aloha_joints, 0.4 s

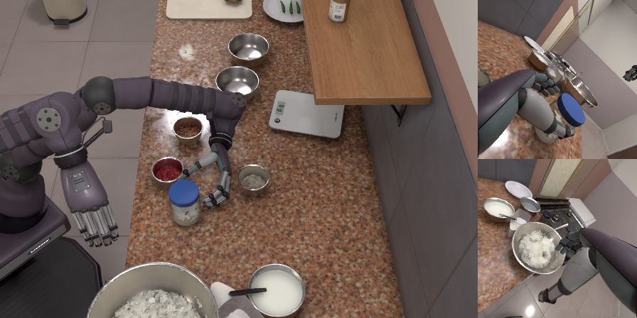R joints -59 47 0 42 -46 96 68, 532 181 283, 0 0 -100, 95 -30 0, 94, tips 15 -13 140, 21 96 141, 4 96 140, -12 97 136, -27 100 121. L joints 31 29 -28 69 77 103 -31, 504 456 93, -1 -98 -19, -100 1 0, 81, tips 15 3 142, 21 -93 141, 4 -95 140, -12 -99 136, -28 -100 120. Torso joints 371. Camera 1201 -95 1302, -44 45 -78, 72 70 1
[0.544, 0.514, -0.488, 1.196, 1.341, 1.797, -0.549, 0.71, 0.015, 0.003, 0.142, 0.021, -0.093, 0.141, 0.004, -0.095, 0.140, -0.012, -0.099, 0.136, -0.028, -0.100, 0.120, -1.038, 0.825, 0.001, 0.734, -0.809, 1.670, 1.181, 0.82, 0.015, -0.013, 0.140, 0.021, 0.096, 0.141, 0.004, 0.096, 0.140, -0.012, 0.097, 0.136, -0.027, 0.100, 0.121, 0.371]

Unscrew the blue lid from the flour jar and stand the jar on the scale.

[0.463, 0.459, -0.480, 1.429, 1.301, 1.679, -0.694, 0.84, 0.015, 0.014, 0.140, 0.021, -0.097, 0.141, 0.004, -0.098, 0.140, -0.012, -0.099, 0.136, -0.028, -0.101, 0.120, -1.038, 0.825, 0.001, 0.734, -0.809, 1.669, 1.182, 0.82, 0.015, -0.013, 0.140, 0.021, 0.096, 0.141, 0.004, 0.096, 0.140, -0.013, 0.097, 0.136, -0.027, 0.100, 0.121, 0.371]
